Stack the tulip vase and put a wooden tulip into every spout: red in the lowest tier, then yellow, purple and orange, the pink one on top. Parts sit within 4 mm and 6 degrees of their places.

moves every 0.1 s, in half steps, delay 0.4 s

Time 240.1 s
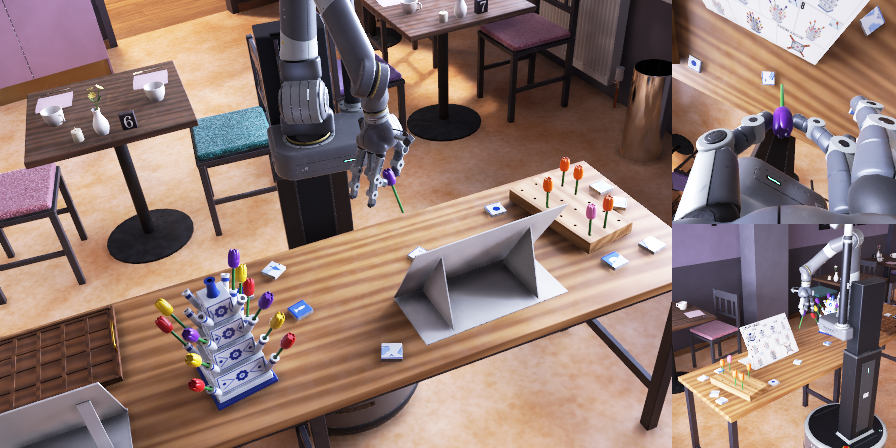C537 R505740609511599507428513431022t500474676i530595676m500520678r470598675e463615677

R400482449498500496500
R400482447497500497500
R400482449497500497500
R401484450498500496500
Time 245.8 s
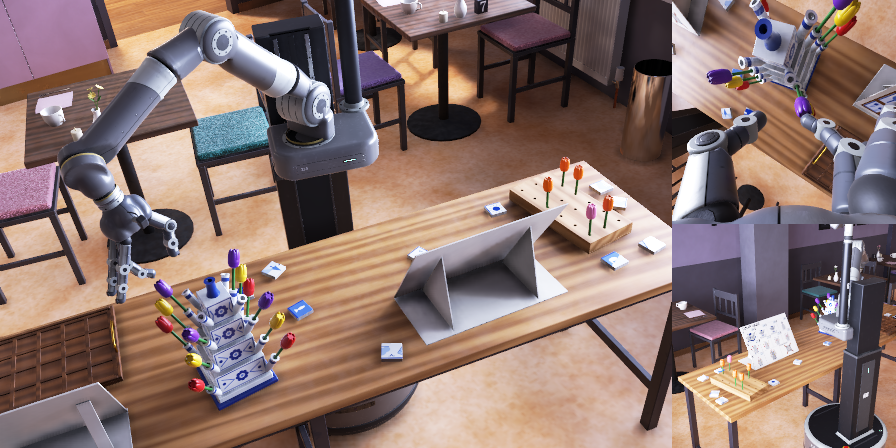C537 R376740545533594499433522429046t500464676i530624658m500534678r470621660e413641613

hold
R503498501
hold
Ri500503497
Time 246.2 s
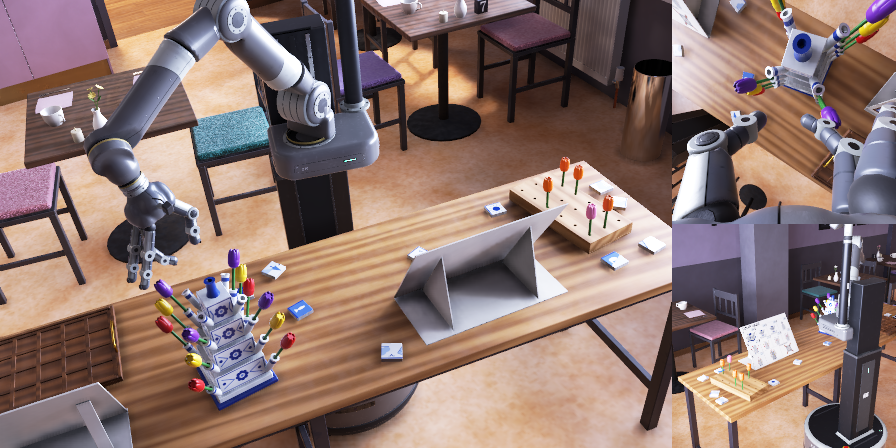C537 R385738550532595499433522429046t500464676i530623659m500534678r470624657e422632620

R522500510501498502500
R564496529502498504500
R595494545502498506500
R603496548500498506500
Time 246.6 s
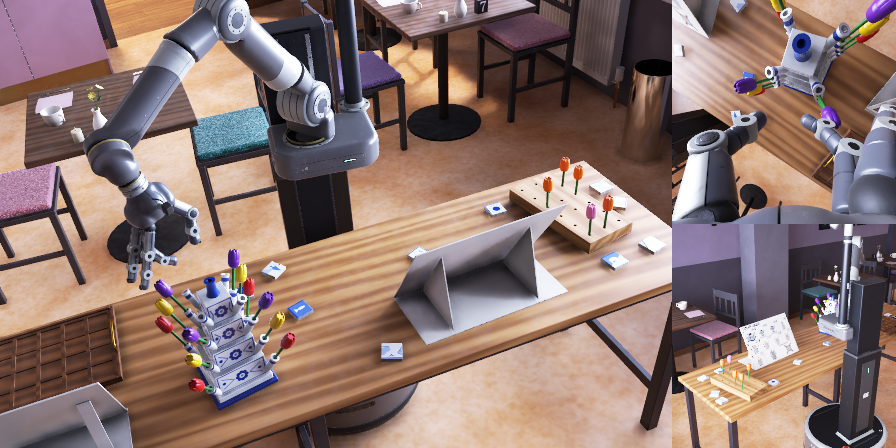C537 R386738550532595499433522429046t500464676i530623659m500534678r470624657e421632619

R602500546500496506500
R601502544502496506500
R601504544504496505500
R603506544504496505500
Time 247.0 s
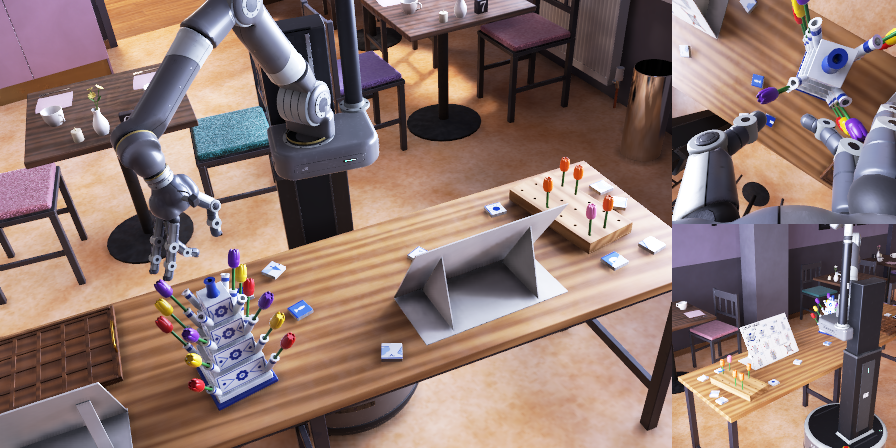C537 R400738557529596501434521428046t500464676i530622659m500534678r470624657e429626625

R600508542502496506500
R600508542502496506500
R603508544502496506500
R603510544502496506500
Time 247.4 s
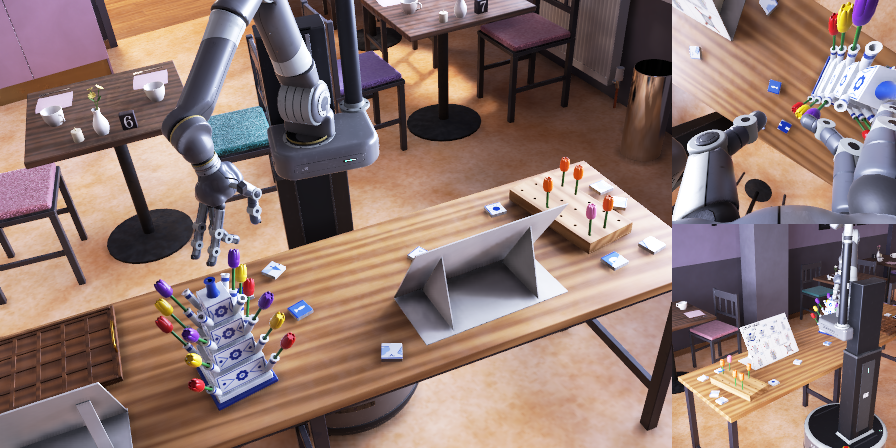C537 R423739567524597502435518427046t500464676i530622659m500534678r470624657e442619638

R600512542502496506500
R600512542502496506500
R600512542502496506500
R601514544502496506500
